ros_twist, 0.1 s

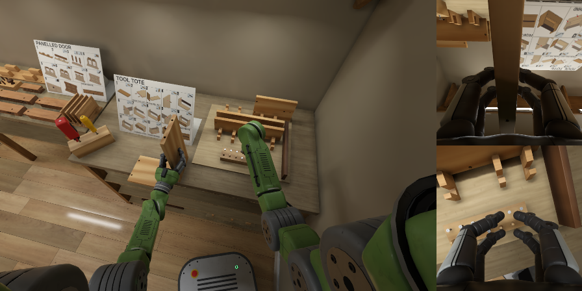R 555 -238 880, 24 -24 -94, -58 -81 6, 14, tips 18 -15 147, 18 15 146, -18 15 146, -18 -15 146. L 569 106 940, 94 -35 1, 35 94 0, 9, tips 18 12 146, 18 -13 146, -18 -12 146, -18 12 145. Base. Camera 105 -9 1662, 55 -7 -83, -13 -99 0

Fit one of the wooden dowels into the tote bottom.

right_twist: {linear: {x: 0.038, y: 0.034, z: -0.017}, angular: {x: 0.18, y: -0.08, z: 0.01}}
right_gripper: {position: 0.014}
right_thumb: {thumb_x: 0.000, thumb_y: 0.000, thumb_z: 0.000}
right_index: {index_x: 0.000, index_y: 0.000, index_z: 0.000}
right_middle: {middle_x: 0.000, middle_y: 0.000, middle_z: 0.000}
right_ring: {ring_x: 0.000, ring_y: 0.000, ring_z: 0.000}
left_twist: {linear: {x: 0.000, y: 0.000, z: 0.000}, angular: {x: 0.00, y: 0.00, z: 0.00}}
left_gripper: {position: 0.000}
left_thumb: {thumb_x: 0.000, thumb_y: 0.000, thumb_z: 0.000}
left_index: {index_x: 0.000, index_y: 0.000, index_z: 0.000}
left_middle: {middle_x: 0.000, middle_y: 0.000, middle_z: 0.000}
left_ring: {ring_x: 0.000, ring_y: 0.000, ring_z: 0.000}
cmd_vel: {linear: {x: 0.000, y: 0.000}, angular: {z: 0.00}}
